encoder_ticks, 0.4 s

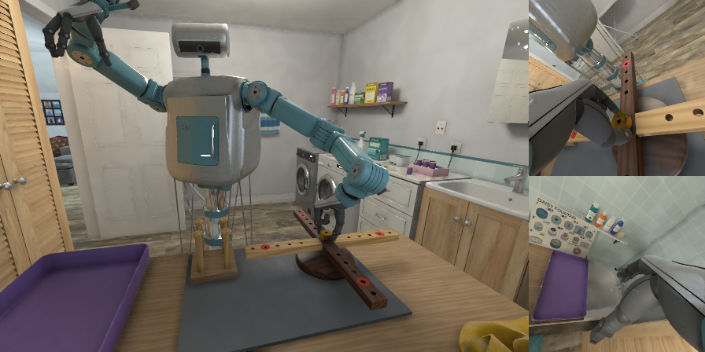R joints 123 20 -79 88 -96 99 -113, 469 -57 570, 0 0 -100, 100 0 0, 96, tips 15 -12 123, 21 106 124, 4 106 125. L joints 17 63 -16 59 91 -107 -139, 273 541 102, 0 -1 -100, 49 87 -1, 18, tips 15 -23 124, 15 -68 125, 7 -45 63. Torso joints 458. Base. Camera 914 590 431, -91 -34 -25, -35 94 0
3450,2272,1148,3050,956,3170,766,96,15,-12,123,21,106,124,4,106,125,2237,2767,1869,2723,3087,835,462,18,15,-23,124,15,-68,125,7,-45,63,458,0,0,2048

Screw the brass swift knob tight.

3450,2272,1149,3050,956,3170,766,96,15,-12,123,21,106,124,4,106,125,2221,2769,1886,2724,3103,847,490,17,16,-23,124,15,-69,125,7,-45,63,458,0,0,2048
